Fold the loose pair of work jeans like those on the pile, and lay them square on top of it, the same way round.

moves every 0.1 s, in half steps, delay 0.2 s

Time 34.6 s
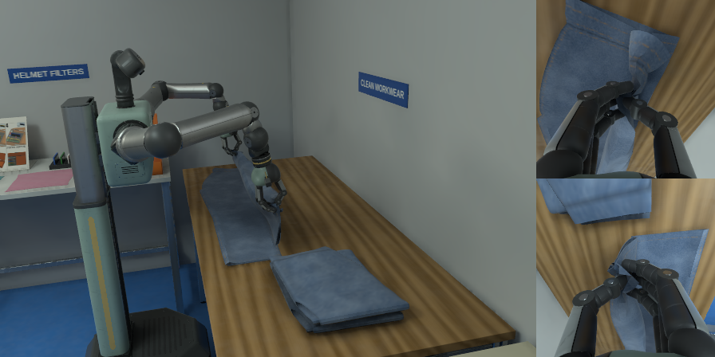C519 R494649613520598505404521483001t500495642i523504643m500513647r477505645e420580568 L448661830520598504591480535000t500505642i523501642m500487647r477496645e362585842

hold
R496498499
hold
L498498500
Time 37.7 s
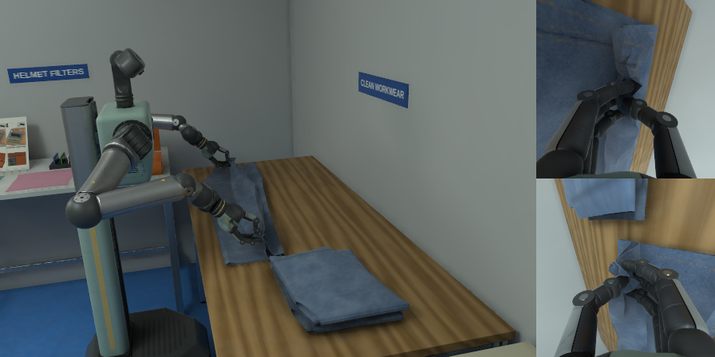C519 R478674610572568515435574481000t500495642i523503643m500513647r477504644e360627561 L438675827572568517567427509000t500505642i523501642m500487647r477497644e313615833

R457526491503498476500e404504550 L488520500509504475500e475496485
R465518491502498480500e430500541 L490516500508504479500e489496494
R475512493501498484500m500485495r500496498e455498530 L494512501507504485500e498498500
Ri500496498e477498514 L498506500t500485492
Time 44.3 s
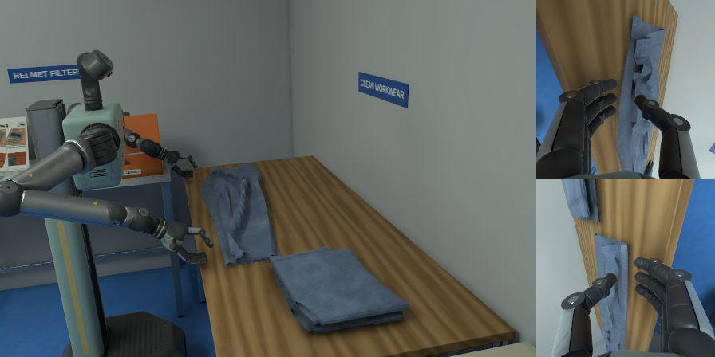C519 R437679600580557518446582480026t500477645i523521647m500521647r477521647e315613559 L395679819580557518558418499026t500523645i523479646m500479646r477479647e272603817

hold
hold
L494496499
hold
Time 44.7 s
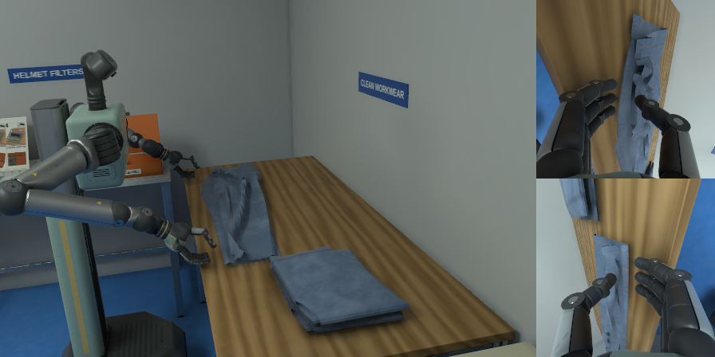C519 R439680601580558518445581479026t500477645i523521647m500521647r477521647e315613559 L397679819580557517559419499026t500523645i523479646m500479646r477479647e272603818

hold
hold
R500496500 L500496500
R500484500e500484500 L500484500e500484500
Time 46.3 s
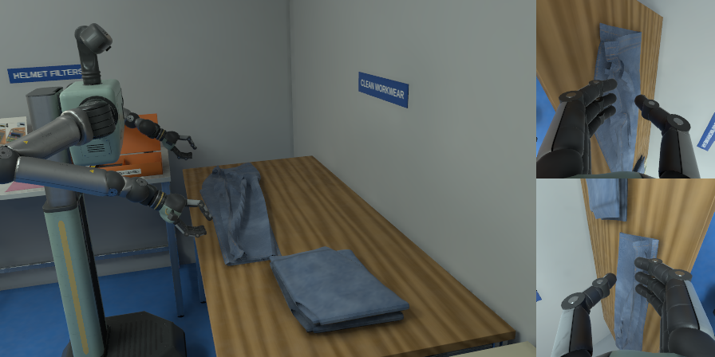C519 R439655601580558518446581479026t500477645i523521647m500521647r477521647e315590559 L397654819580557517558419499026t500523645i523479646m500479646r477479647e271580817

hold
hold
hold
R506502501498500508500 L508502491498500508500
R514506501497500516500t500499500i500501500m500501500r500501500 L518506481497498516500t500501500i500499500m500499500r500499500
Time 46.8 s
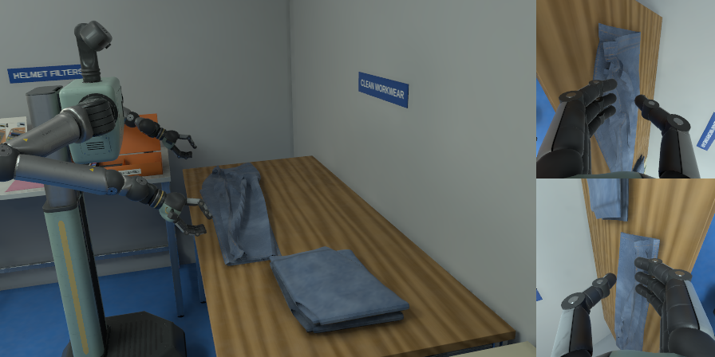C519 R439655601580558518446581479026t500477645i523521647m500521647r477521647e315588559 L397654819580557517558419499026t500523645i523479646m500479646r477479647e271578817

R524510503495502524500 L532510472493498525500
R530514504494502531500 L542514466492498531500t500502500i500498500m500498500
R531514506493502535500t500499500i500501500m500501500r500501500 L544514464493496535500r500499500
R532514504493504535500t500499500 L542514466493496535500t500502500i500498500r500499500
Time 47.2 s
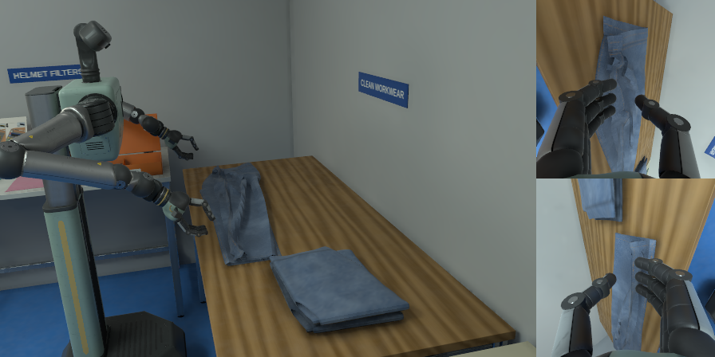C519 R442657601572568515435573478028t500477645i523522647m500522647r477522647e331583552 L401656815572568515569427503027t500523645i523478646m500478646r477478647e285576827

R530512504493504533500t500498500i500501500m500501500r500501500 L541512468493496535500m500499500r500499500
R528512504493502533500t500499500 L540512465493496535500m500499500r500498500
R528512504493502535500t500498500i500502500m500502500r500502500 L540512465493494535500t500501500i500499500m500499500
R528514504493504535500t500499500i500501500m500501500r500501500 L540514465493494535500t500501500i500499500m500498500e655492503
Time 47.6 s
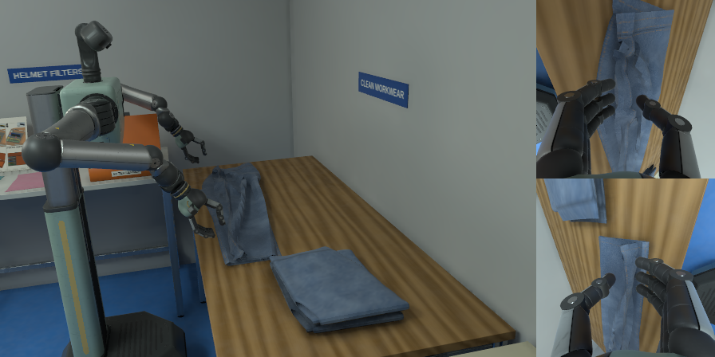C519 R448660603555583511421556476029t500476645i523523647m500523647r477523647e351579549 L410659808555583513583444508030t500525645i523477646m500477646r477477647e308577836

R528512504493504535500t500498500i500502500m500502500r500502500 L542512466493496535500m500499500e647484489
R528512504493502535500t500499500i500501500m500501500r500501500 L542512466493496535500t500502500i500499500m500498500r500499500
R527512506493502533500t500498500i500502500m500502500r500501500 L540514463493496535500i500499500m500499500
R527514506493502533500t500499500i500501500m500501500 L540514463493496533500i500498500m500499500r500498500e619488457
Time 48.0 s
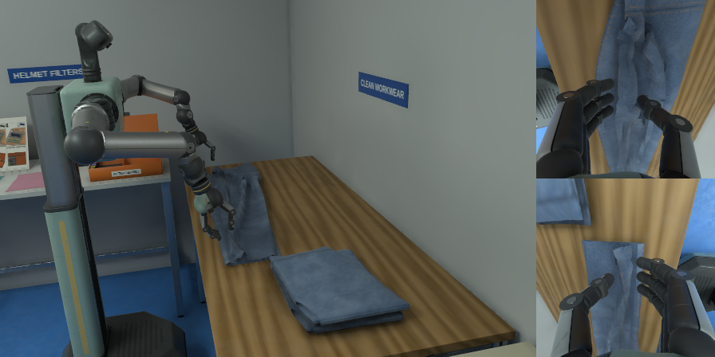C519 R454663603532595506409532475032t500474645i523524647m500524647r477524647e377577552 L419662800532595509594468513033t500526645i523476647m500475647r477476647e341576838

R527514506493502533500t500498500i500501500m500501500r500501500e603486556 L540514463493496533500t500501500m500499500e617474448
R527514506493502533500t500499500e603480564 L542512464493496533500t500501500e613470437
R529514506493502533500t500499500i500501500m500501500r500502500e603478578 L542514464493498533500t500501500i500499500m500499500e611470427
R528514504493502533500e599484587 L540516465491498533500t500502500i500499500m500498500r500499500e605472415
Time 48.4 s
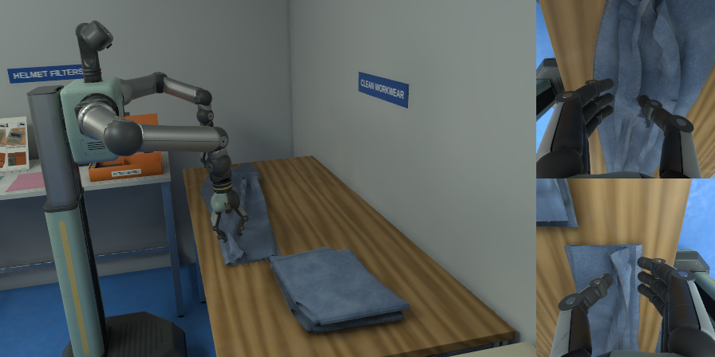C519 R460667605507600501403507476035t500473645i523525647m500525647r477525647e399574562 L428666792506600503598494518035t500527645i523474647m500474647r477474647e367572829

R527512506493502533500t500498500i500502500m500502500e595488597 L542512466491496533500i500499500e601480406
R527514506494502531500t500499500i500501500m500501500e590496608 L541512468494496531500i500499500r500499500e594492399
R522512504493502525500t500498500i500501500m500501500r500501500e573504601 L532512474495496525500i500499500e576506405
R516506503494502517500e551508582 L522508480494498517500e554510423
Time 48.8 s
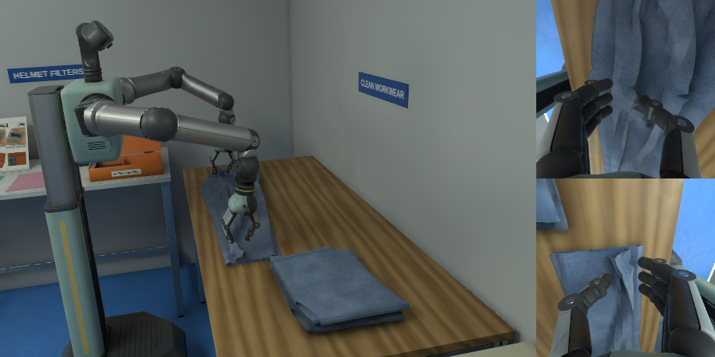C519 R466670606481598496405480478037t500472645i523526647m500526647r477527647e419570580 L437669783480598497596520519038t500529645i523473647m500473647r477473647e390566812

R505500503 L508502489
R498496502500500502500 L498498498500500502500
hold
hold
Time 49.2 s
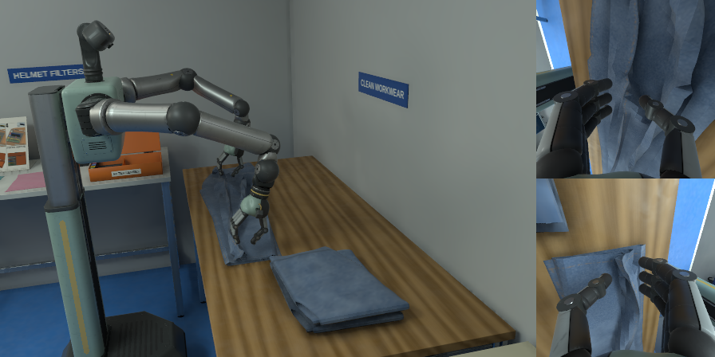C519 R470672606467594493408466480039t500471645i523527647m500527647r477527647e430571595 L443671779467594493592534520039t500529645i523473647m500472647r477473647e402567797

hold
hold
R497498504
hold
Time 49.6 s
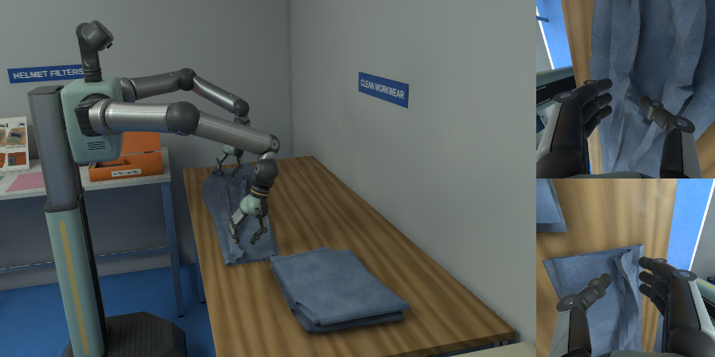C519 R470672606466594493408466480039t500470645i523527647m500527647r477527647e430571596 L443671779466594493592534520039t500529645i523472647m500472647r477473647e402567797

L496498501
hold
hold
R494504501500500498500 L496506501500500498500
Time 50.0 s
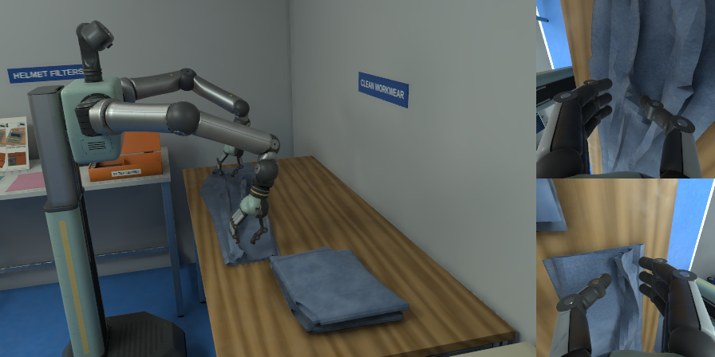C519 R470672606467594493408466479039t500470645i523527647m500527647r477527647e430571596 L443671779466594493592534520039t500529645i523472647m500472647r477473647e402567797

R492512500501500496500 L492514500501500494500
R486522499502500492500 L486522499502500492500
R484528499502500490500e487506475 L484528499500500492500
R484528497502502490500e486506477 L484530499500500490500
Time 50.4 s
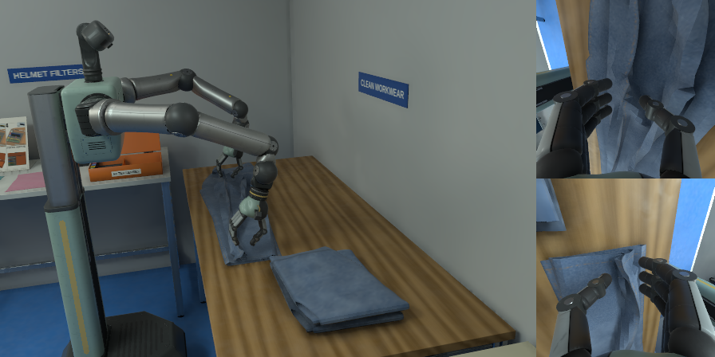C519 R469675606469595493407469479039t500470645i523527647m500527647r477527647e428572592 L442674779469595494593531520039t500529645i523472647m500472647r477473647e400568800

R486526497502500490500 L486528499502500490500
R488524498502500490500 L488526500502500490500
R490520498502500490500 L490522500502500490500
R490514500502500490500 L492516500502500490500
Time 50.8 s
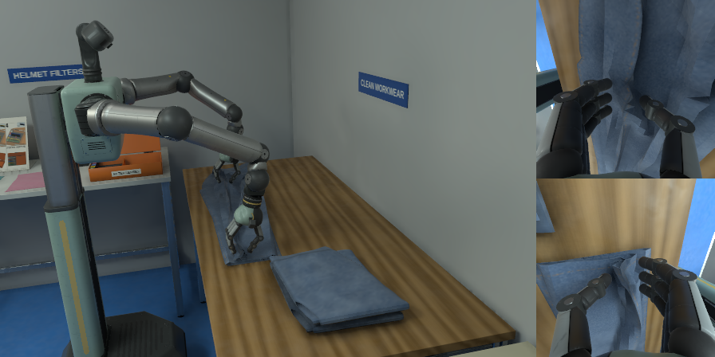C519 R466682606476597495405476479039t500470645i523527647m500527647r477527647e424573586 L439681778476597495595524521039t500529645i523472647m500472647r477473647e397571805

R492508500502500490500t500502500i500498500m500498500r500498500 L492510500500500490500t500498500i500502500m500502500r500502500
R494502501502500492500 Lt500497500
L496500501501500496500t500499500i500501500
Lt500497500i500501500r500502500
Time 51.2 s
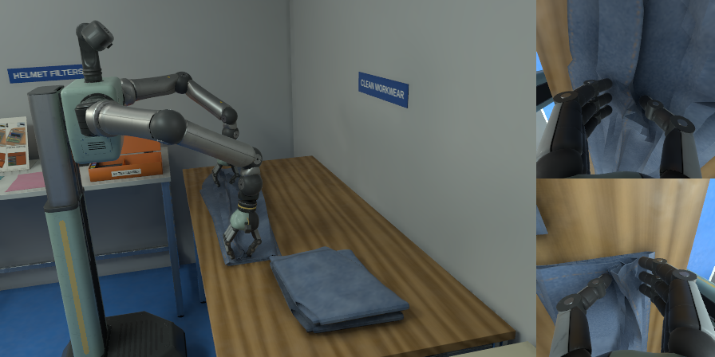C519 R465684605482598496404482479038t500471645i523527647m500527647r477527647e421574582 L438684778482598496596518521038t500529645i523473647m500473647r477473647e395572808

Lt500499500r500500499
R498498500 Lt500499500r500499500
Rt500502499i500499499m500499499r500498499 Lt500498500i500503500m500503500r500502500
Rt500505499i500497499m500497499r500497499 Lt500497499i500502500m500502500r500502500
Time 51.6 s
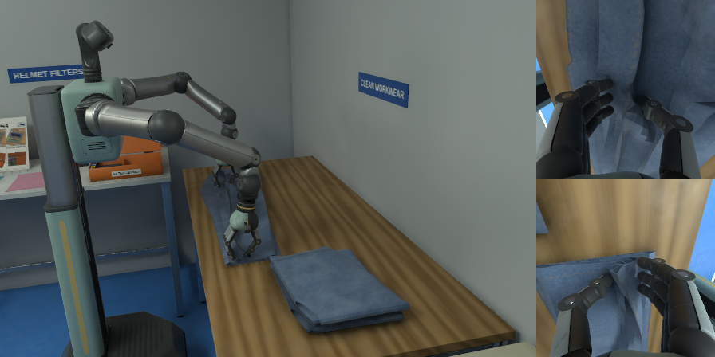C519 R465684606483598497404483479036t500472645i523525647m500525647r477526647e421574581 L438684778483599496596517521035t500526645i523474647m500474647r477475646e394572809

Rt500509498i500495499m500495499r500495499 Lt500499500i500501500m500501500r500501500
Rt500510497i500495499m500495499r500495499 Lt500498500i500501500m500501500r500501500
Rt500508498r500495499 Lt500495499i500503499m500503499r500502499
Rt500504499i500497500m500497500 Lt500492498i500504499m500504499r500504499
R498498502t500504500i500497500m500497500r500497500 Lt500488496i500506498m500506498r500506498
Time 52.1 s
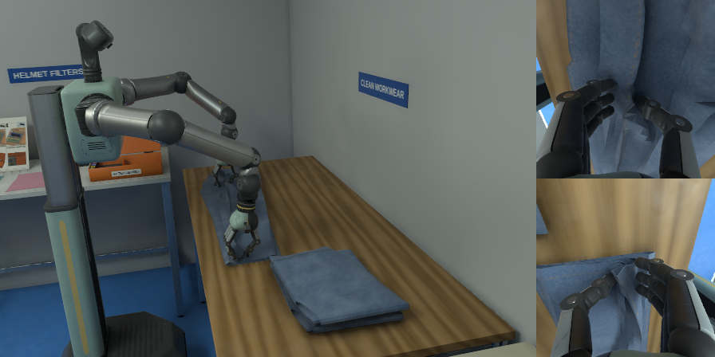C519 R465684605483598497404483479025t500478644i523521646m500521646r477522646e421574581 L438684778483599496596517521031t500525645i523476647m500476647r477476647e394571809

Ri500497500m500497500r500497500 Lt500488497i500506499m500506499r500507499
Rt500507498i500495499m500495499r500495499 Lt500485494i500509498m500509498r500509498
Rt500508498i500494499m500494499r500494499 Lr500508499
Rt500512495i500492498m500492498r500492498 Lt500489495i500508498m500508498r500508498
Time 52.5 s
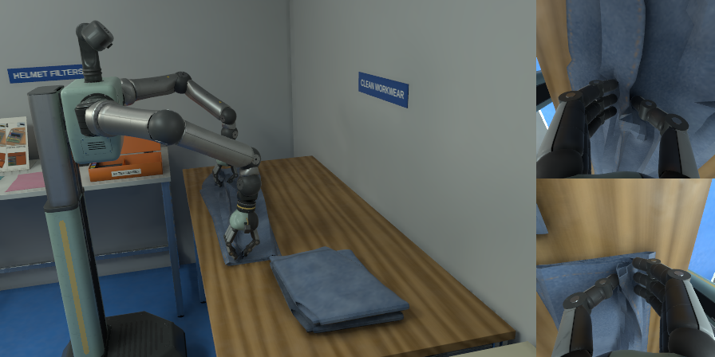C519 R465684605483598497404483479017t500484643i523518646m500518646r477518646e421574581 L438684778483599496596517521017t500515642i523481645m500481645r477481645e394572809

Lt500493498i500506499m500506499
Rt500511495i500492498m500492498r500492498 Lt500493498i500506499m500507499r500506499
Rt500508498
Rt500509497i500495499m500492498r500495499 Lt500492497i500505499m500508498r500505499
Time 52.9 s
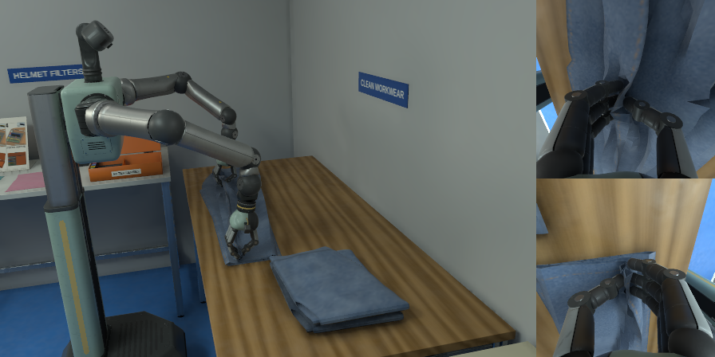C519 R465684606483598497404483479002t500493640i523511644m500512645r477511644e421574581 L438684778483599496596517521000t500505638i523489643m500487644r477490643e394572809

Rt500510496i500495499m500490497r500496499 Lt500491496i500505499m500509497r500504499
Rt500510495r500496499 Lm500510497r500504499
Rt500510495i500495499m500488496r500496499 Lt500490496i500504499
Rt500511495 Lr500503499
